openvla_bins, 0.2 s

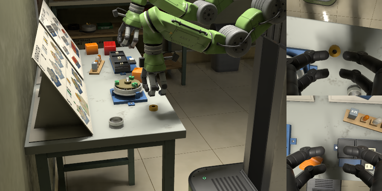R -79 -205 1651, -31 90 30, -26 -38 89, 30, tips 18 -23 131, 18 23 131, -18 23 131, -18 -23 131. L 36 -6 1363, 2 91 41, 29 38 -88, 22, tips 18 21 130, 18 -17 129, -18 -17 129, -18 17 130. Base. Camera 605, -1 -91 -40

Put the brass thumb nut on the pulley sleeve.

128 128 128 128 128 128 60 128 128 128 128 128 128 128 128 128 128 128 128 128 130 128 128 128 128 47 128 127 128 128 128 128 128 128 128 128 128 128 128 128 128
